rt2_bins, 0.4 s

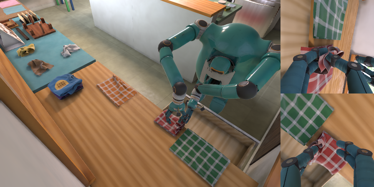R 563 -39 899, 15 13 -98, 64 -77 0, 42, tips 0 -30 146, 12 29 147, -12 29 147. L 479 -4 831, 82 12 -56, 56 1 83, 0, tips 0 3 142, 12 -7 144, -12 -4 145. Base. Camera 1119 162 1761, -51 -43 -74, -65 76 0

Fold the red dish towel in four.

0 129 137 124 131 135 78 165 128 128 128 128 129 128 128 128 128 128 128 128 128 128 128 255 128 128 128 128 128 128 128 128 128 128 128 128
